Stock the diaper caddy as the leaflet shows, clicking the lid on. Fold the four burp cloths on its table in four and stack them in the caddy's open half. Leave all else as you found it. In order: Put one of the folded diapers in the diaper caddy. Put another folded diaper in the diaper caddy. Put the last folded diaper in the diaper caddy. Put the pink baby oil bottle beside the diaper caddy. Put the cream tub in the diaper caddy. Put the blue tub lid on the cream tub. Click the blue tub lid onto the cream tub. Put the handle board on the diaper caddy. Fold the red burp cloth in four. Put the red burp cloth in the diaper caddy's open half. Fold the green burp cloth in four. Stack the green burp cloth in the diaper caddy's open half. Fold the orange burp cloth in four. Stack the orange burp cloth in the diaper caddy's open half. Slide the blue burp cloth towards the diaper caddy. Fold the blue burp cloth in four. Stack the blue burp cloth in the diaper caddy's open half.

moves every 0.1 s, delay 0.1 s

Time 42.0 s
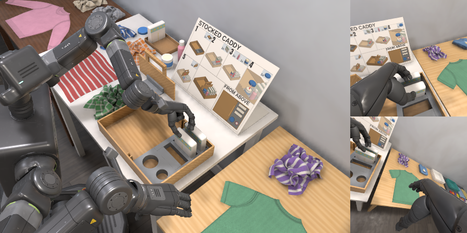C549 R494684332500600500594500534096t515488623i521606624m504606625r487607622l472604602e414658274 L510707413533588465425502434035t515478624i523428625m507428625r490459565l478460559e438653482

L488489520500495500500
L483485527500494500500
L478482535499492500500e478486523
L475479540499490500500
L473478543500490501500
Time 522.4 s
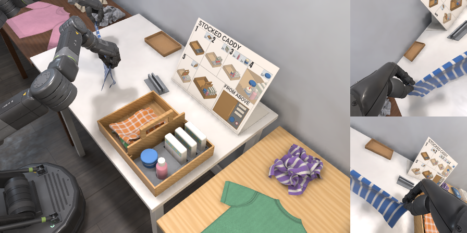C549 R435701492500600500594500533000t514538625i524547625m506551625r490543556l478542551e416651404 L408701568501600500406501466000t515460624i525451625m506451625r490457556l478458551e310677566

R471501490e497493495 L471500490
R472501490 L471500490
R472501490 L471501490
R472501491 L472501490
R472501490 L471501490
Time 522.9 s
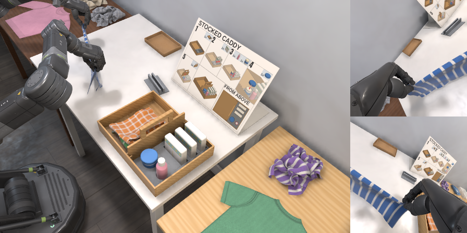C549 R420702488500600500594500533000t514538625i524547625m506551625r490543556l478542551e414648401 L393702564501600500406501466000t515460624i525451625m506451625r490457556l478458551e297679568

R472501490500500500500 L472501491500500501500
R475502492e495493501 L475501492
R479503493 L479502493
R486505495 L486504495
R493507497 L493506497
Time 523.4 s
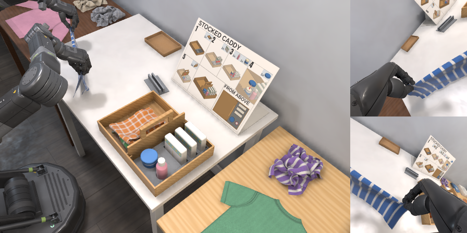C549 R407703484501600500594499533000t514538625i524547625m506551625r490543556l478542551e412645402 L380703560500600500406500466000t515460624i525451625m506451625r490457556l478458551e285682568

R500509499 L500509499
R505510500 L505510501
R508510502 L508509502e505498500
R511509502500500501500 L510508502500500501500
R513507503 L512507503
